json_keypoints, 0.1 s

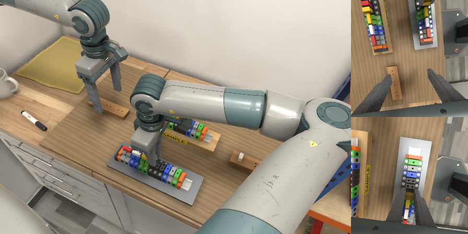R 427 -41 108, 0 -1 -100, -100 -7 0, 21. L 493 165 191, -1 1 -100, -100 -7 1, 90. Base. Camera 120 -258 748, 57 29 -77, 49 -87 4
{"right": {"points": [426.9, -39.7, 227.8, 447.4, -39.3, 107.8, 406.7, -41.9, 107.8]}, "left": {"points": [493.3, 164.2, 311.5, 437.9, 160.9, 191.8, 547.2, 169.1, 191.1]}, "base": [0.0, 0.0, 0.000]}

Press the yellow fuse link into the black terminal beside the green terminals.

{"right": {"points": [426.7, -39.8, 221.0, 436.8, -39.9, 101.0, 416.8, -41.2, 101.0]}, "left": {"points": [493.3, 164.2, 311.4, 437.9, 161.1, 191.7, 547.2, 169.3, 191.1]}, "base": [0.1, 0.0, 0.000]}
